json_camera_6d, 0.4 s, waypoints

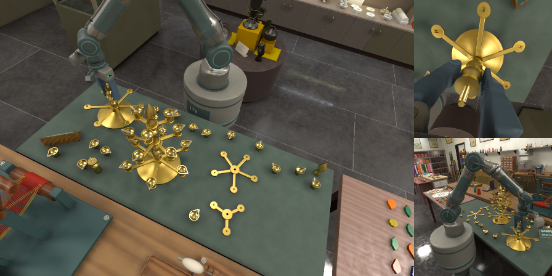R -455 -207 1020, -8 59 80, -86 -45 24, 44. Base. Camera 878, 9 -58 -81
{"arm": {"position": [-0.455, -0.207, 1.020], "rotation": [-0.504, 0.670, -0.545, -0.860, -0.449, 0.243], "gripper": 0.044}, "base": [0.000, 0.000, 0.000]}

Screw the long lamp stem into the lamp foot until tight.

{"arm": {"position": [-0.456, -0.191, 1.008], "rotation": [0.432, 0.750, -0.501, -0.897, 0.302, -0.322], "gripper": 0.044}, "base": [0.000, 0.000, 0.000]}
